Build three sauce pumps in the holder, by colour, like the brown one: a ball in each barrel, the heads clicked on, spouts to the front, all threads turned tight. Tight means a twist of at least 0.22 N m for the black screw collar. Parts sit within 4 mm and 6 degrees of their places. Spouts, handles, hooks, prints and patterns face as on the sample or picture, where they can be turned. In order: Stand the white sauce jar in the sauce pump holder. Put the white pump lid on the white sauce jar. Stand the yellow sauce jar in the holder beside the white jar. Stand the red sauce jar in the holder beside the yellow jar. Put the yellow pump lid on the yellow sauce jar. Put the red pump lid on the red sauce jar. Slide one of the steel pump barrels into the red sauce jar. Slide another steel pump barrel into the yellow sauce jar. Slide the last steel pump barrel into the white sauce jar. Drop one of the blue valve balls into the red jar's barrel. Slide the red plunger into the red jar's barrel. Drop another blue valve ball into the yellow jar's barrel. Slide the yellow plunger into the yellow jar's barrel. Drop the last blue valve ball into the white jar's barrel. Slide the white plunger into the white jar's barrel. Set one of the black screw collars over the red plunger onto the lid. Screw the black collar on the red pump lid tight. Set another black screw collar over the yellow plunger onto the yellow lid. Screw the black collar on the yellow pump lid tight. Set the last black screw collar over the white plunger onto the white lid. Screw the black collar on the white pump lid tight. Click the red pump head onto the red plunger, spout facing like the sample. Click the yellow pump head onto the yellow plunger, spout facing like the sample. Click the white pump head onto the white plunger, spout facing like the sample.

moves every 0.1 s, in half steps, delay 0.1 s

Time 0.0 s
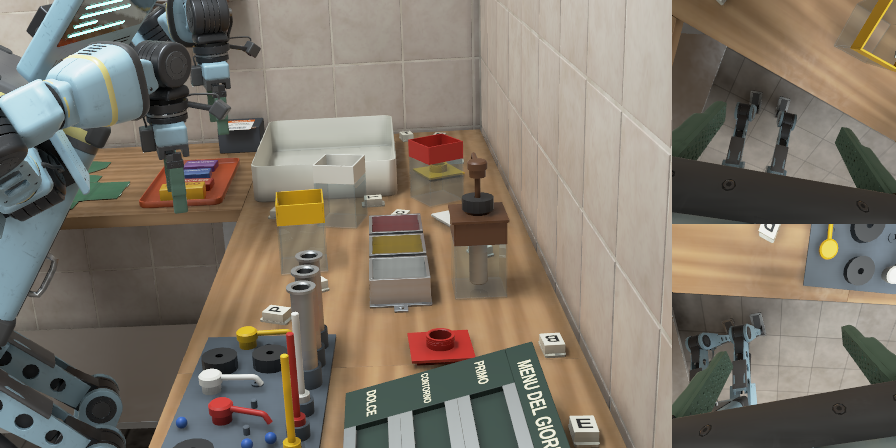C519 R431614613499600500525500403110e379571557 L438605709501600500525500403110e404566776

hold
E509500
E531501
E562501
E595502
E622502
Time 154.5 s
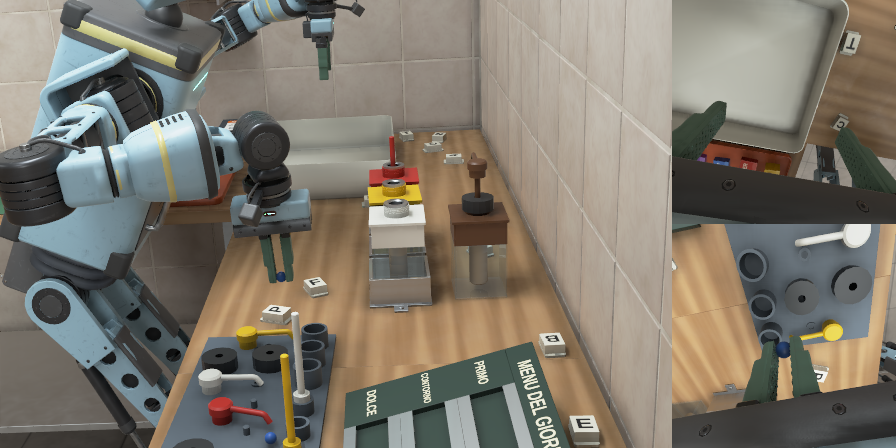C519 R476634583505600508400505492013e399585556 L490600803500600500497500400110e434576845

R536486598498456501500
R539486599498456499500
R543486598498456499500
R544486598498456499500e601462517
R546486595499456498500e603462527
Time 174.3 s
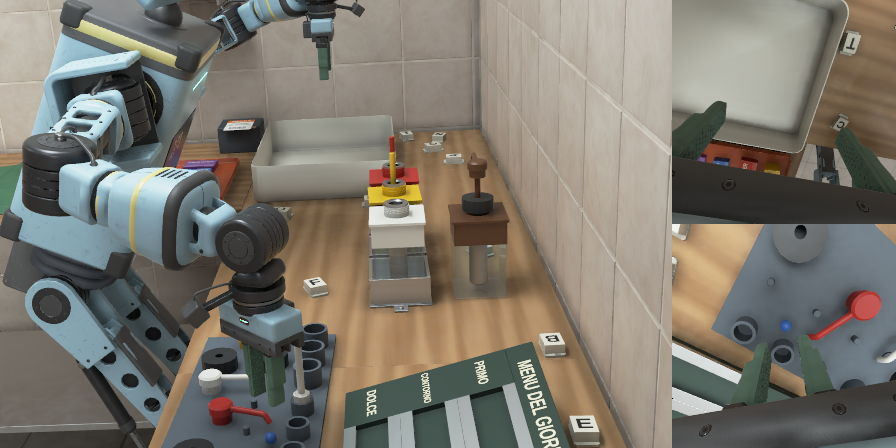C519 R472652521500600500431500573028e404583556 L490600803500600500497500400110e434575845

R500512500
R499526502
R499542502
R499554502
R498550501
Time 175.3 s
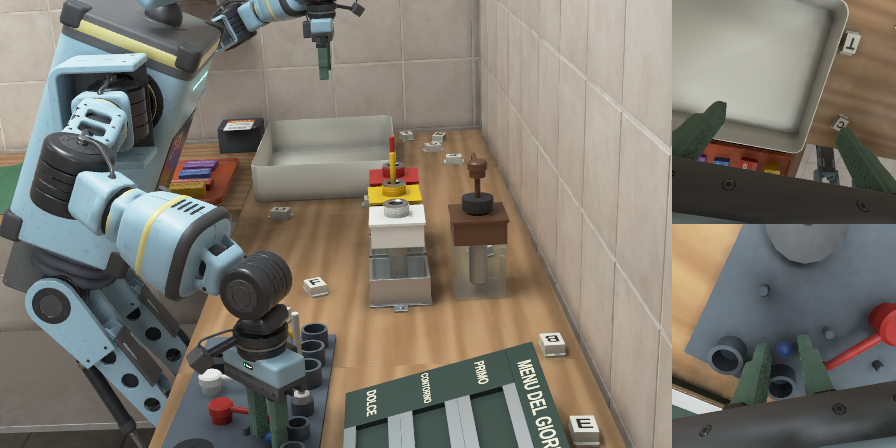C519 R472668521500600500431500573028e409584556 L490600803500600500497500400110e434575845

hold
hold
R500500500500500500472
hold
hold
hold
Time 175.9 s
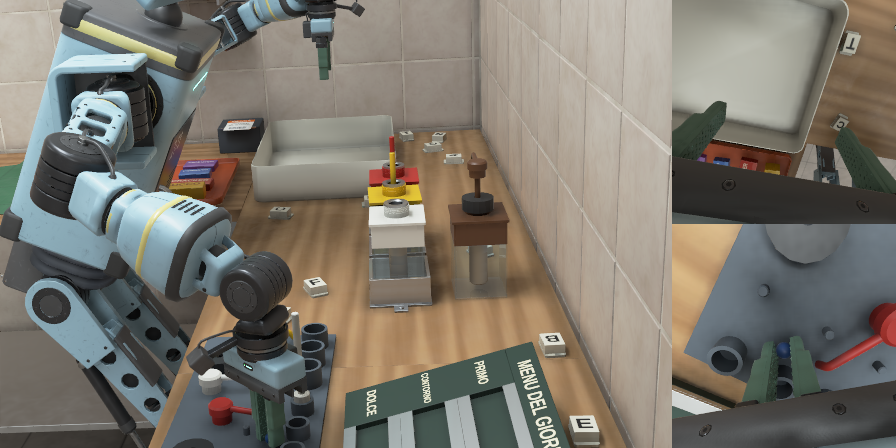C519 R472668521500600500431500573013e409584556 L490600803500600500497500400110e434575845

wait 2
R500484500
R500464500
R498446501500498500500
R501434502500492500500
R500428500500482500500
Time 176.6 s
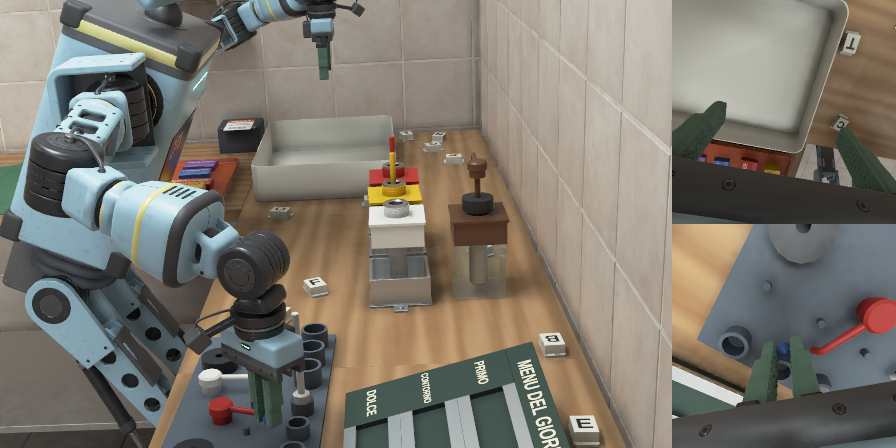C519 R472657521500600500429500571013e405583556 L490600803500600500497500400110e434575845

R501430502500474500500
R500428500502470499500
R501428502502468501500
R502428506501466502500
R506430515500466500500
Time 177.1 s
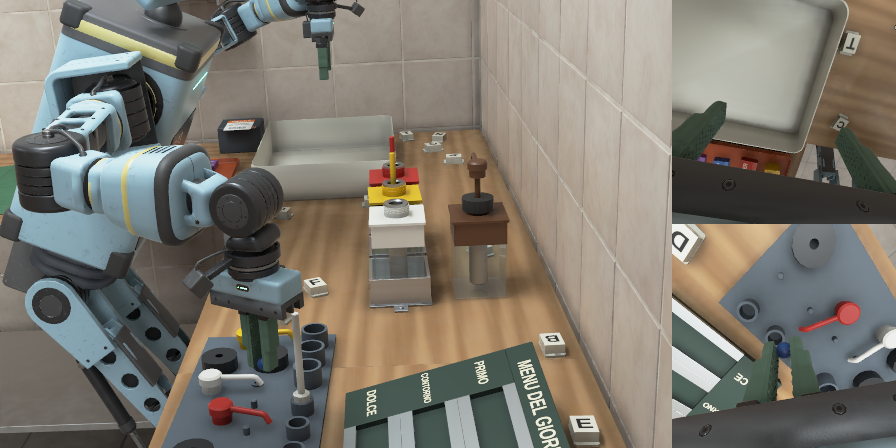C519 R472636522500600500412500548013e402582556 L490600803500600500497500400110e434575845

R517440539500464500500e502502499
R526454563500460500500e504502501
R536472583500458500500e508500500
R539488593500456500500
R543496598500454500500
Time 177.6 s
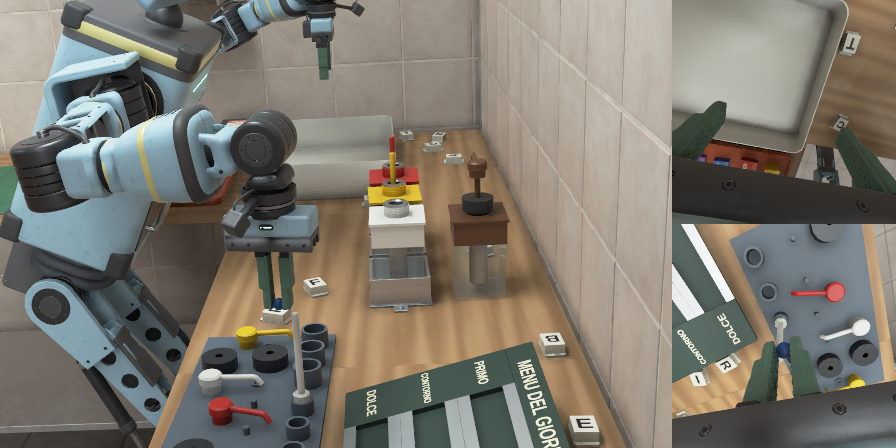C519 R479626540500600499401500511013e404582556 L490600803500600500497500400110e434576845

R542496596502456499500
R540496597502454501500
R540496597502454499500
R542496596500456500500e545486504
R542496596500456500500e551482504
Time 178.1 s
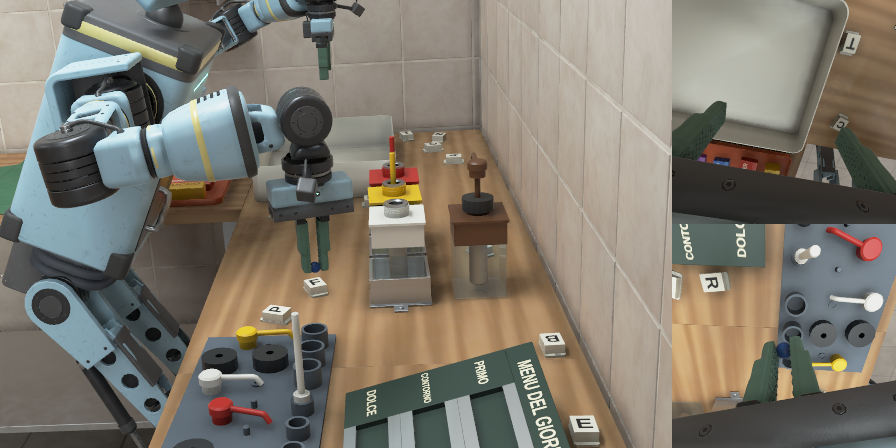C519 R490624566500600500405500468013e413580557 L490600802500600500497500400110e434575845

R543494598500454500500e556482507 Le502502501
R540496597500454500500e561484510
R542494596502454499500e565484515
R540494597502454499500e568484520
R540496597500454500500e572484525
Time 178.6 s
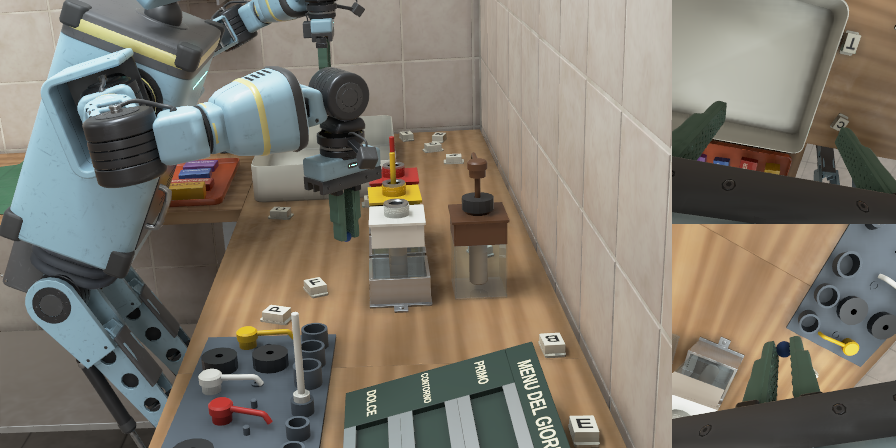C519 R501623593500600500428500430013e431575560 L490600803500600500497500400110e434576845

R540494597500456500500e573484529
R540496597502456499500e575482537
R543494598502454499500
R543494598500454500500
R540498597500456500500
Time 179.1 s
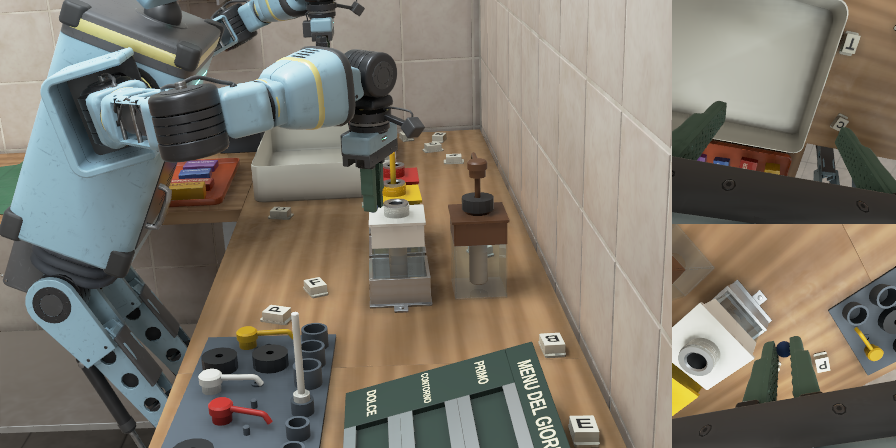C519 R512622620499600500464500407013e452571571 L490600803500600500497500400110e434576845

R539494593501458498500
R534496584499462498500
R526498563500470500500
R518498543500480500500
R507498519502490499500
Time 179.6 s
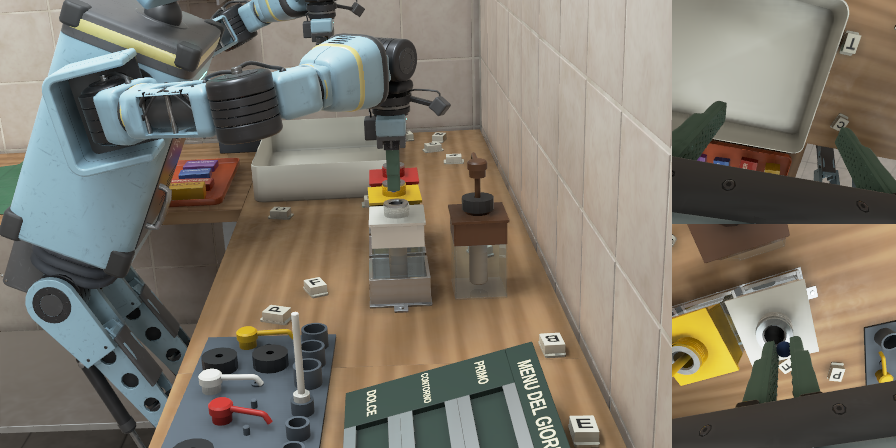C519 R520621640500600500495500400013e466570584 L490600803500600500497500400110e434576845

hold
R499500498
hold
R500502500
R501516502e503498503
R501528502
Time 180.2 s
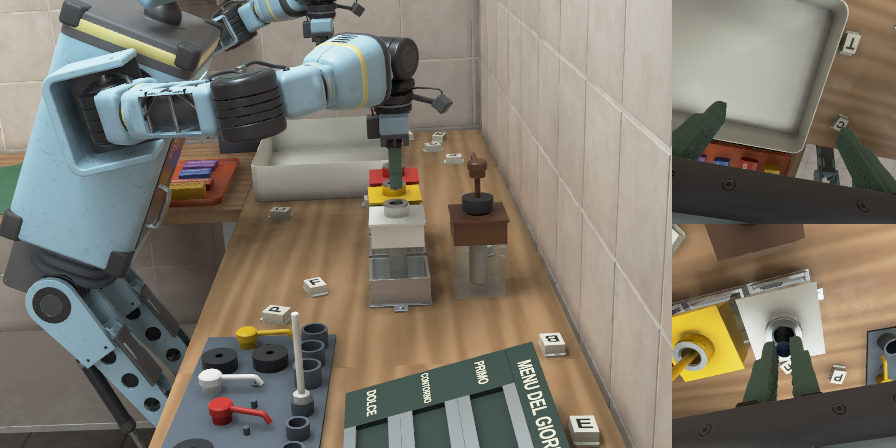C519 R520621641500600501497501400013e467570584 L490600803500600500497500400110e434576845

R500530500
R500526500
R500518500
R500506500500500500511
hold
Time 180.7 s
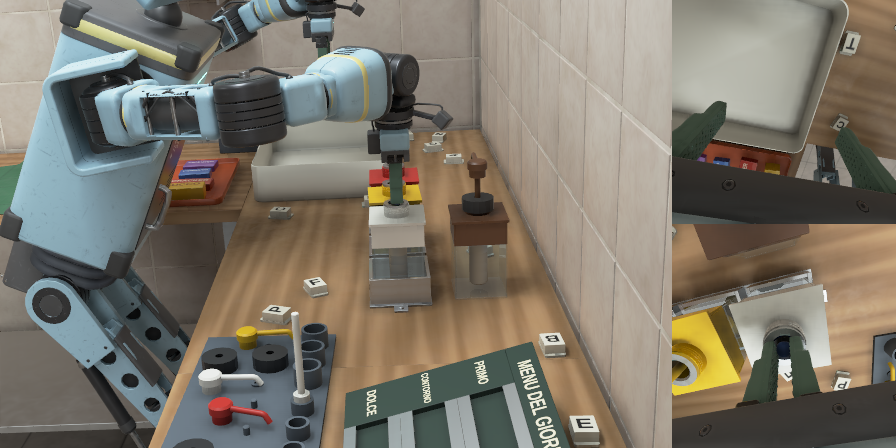C519 R520628641500600501497501400013e467572584 L490600803500600500497500400110e434576845

hold
hold
hold
hold
hold
hold
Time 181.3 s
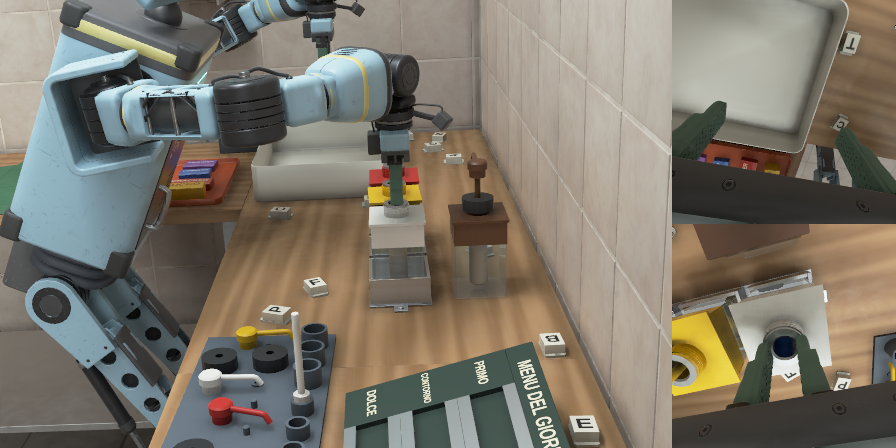C519 R520628641500600501497501400024e467572584 L490600803500600500497500400110e434576845

hold
hold
hold
R499484496500502500500
R494470487500506500508
